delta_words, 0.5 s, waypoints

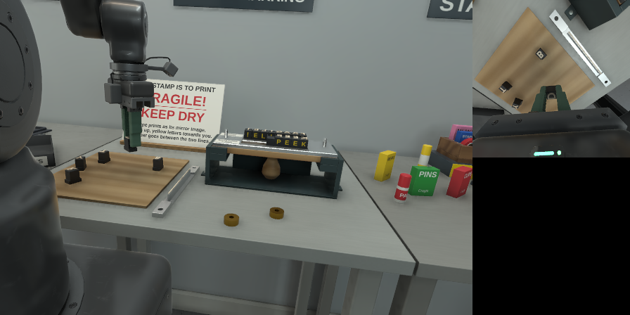R -207 164 591, 0 100 0, 69 0 -73, 18. Base. Camera 251, 2 31 95, 100 -6 0

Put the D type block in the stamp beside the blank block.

R right 105 up 58 away 10 ccw 51 close 7 B500500500
